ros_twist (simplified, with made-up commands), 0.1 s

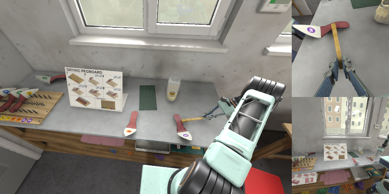R 480 -227 39, -12 65 -75, 97 25 6, 13. Base. Head 6 49. Camera -2 142 762, 66 7 -75, 10 -99 0

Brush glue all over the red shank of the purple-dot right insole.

twist: {linear: {x: -0.032, y: 0.119, z: 0.024}, angular: {x: -0.03, y: 0.01, z: 0.01}}
gripper: {position: 0.009}
cmd_vel: {linear: {x: 0.000, y: 0.000}, angular: {z: 0.00}}
head: {pan: 0.00, tilt: 0.00}
